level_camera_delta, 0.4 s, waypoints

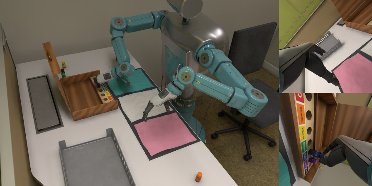R -198 867 1123, -46 58 67, -82 2 -57, 6, tips 15 32 124, 16 61 125, 7 45 63. L 116 754 745, 0 100 0, 91 0 42, 96, tips 15 12 123, 21 -106 124, 4 -106 125. Base. Camera 955, 3 65 76, 100 -5 0

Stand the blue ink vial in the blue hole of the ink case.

R500502500500500500494t502513496i502488496m500500500 L499501499500500500500 B500500500
